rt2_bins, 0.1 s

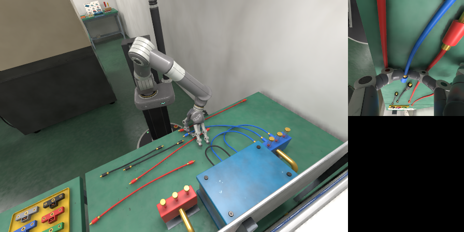R 405 225 7, 23 -39 -89, 89 46 3, 7, tips 0 -17 158, 30 128 154, 0 13 160, -30 123 158. Base. Camera 1047 119 811, -72 3 -70, 16 98 -12

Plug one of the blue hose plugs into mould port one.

0 128 128 128 128 128 128 247 128 128 128 128 128 128 128 127 128 128 128 128 128 128 128
